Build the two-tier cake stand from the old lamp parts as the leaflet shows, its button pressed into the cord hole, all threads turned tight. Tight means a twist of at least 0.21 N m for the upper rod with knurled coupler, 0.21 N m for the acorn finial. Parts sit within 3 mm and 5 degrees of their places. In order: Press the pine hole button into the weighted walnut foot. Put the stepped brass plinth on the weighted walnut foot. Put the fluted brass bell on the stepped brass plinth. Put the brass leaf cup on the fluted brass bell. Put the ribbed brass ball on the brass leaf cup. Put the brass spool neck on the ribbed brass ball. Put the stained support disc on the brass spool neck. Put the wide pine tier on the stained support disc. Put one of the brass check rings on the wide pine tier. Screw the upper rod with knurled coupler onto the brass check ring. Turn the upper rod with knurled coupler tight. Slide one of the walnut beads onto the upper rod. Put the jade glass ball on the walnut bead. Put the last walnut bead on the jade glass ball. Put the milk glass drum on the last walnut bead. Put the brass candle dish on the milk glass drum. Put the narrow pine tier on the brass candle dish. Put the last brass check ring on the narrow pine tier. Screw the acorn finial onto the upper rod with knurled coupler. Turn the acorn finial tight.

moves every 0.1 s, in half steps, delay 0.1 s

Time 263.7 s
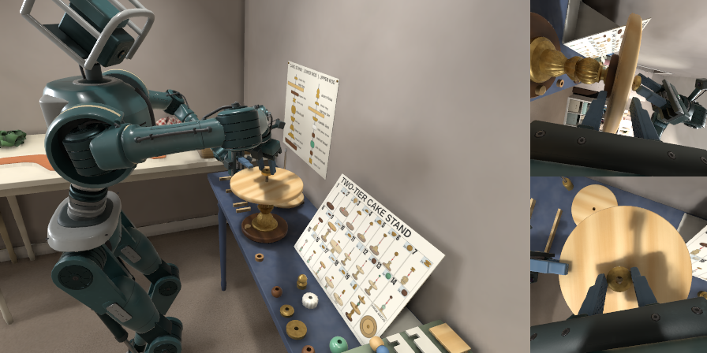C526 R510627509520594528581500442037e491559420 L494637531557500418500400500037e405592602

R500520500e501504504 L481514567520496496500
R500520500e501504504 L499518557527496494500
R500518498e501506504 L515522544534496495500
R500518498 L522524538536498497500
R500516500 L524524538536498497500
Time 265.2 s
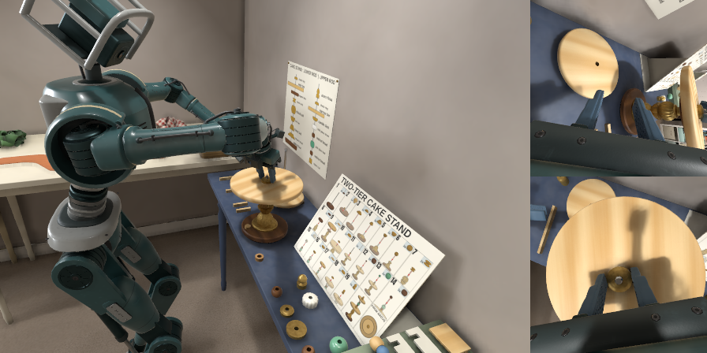C526 R510633509521594529581500442037e491562421 L507655570568556452493440420045e409582603

L528530549531486490500
L530528549530482488500
L528528549530480488500
L527524545528480488500
L527524544529478490500
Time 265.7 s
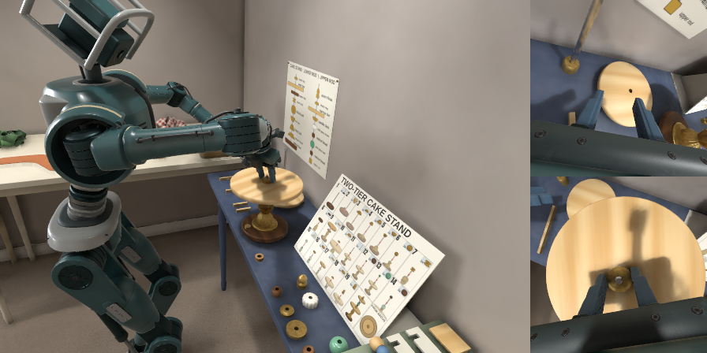C526 R510633509521594529581500442037e491562421 L515663584579558480502465406045e412588601

L525524544529478492500
L525524542527478494500
L523524542528478496500e525524483
L522520536526482499500
L516518531522484500500
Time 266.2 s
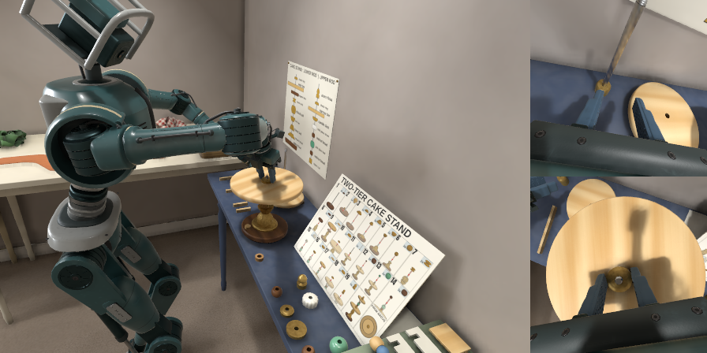C526 R510633509521594529581500442037e491562421 L522669596583554511520490402045e418595597

L513510522514488499500
L506508511508494500500
L503502505504498501500
L500500502
hold
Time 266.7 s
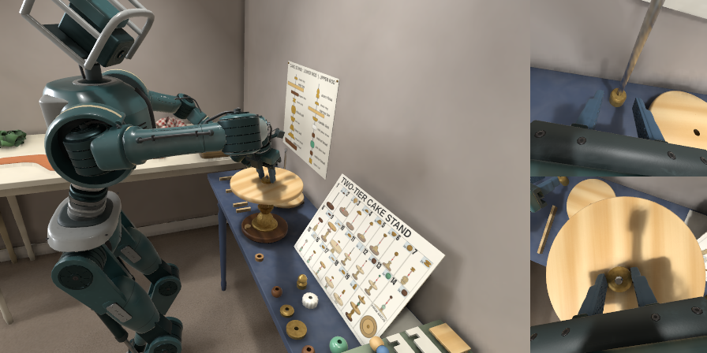C526 R510633509521594529581500442037e491562421 L525671600582553523527500404045e421596595

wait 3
L500502500
hold
L502502500
hold
hold
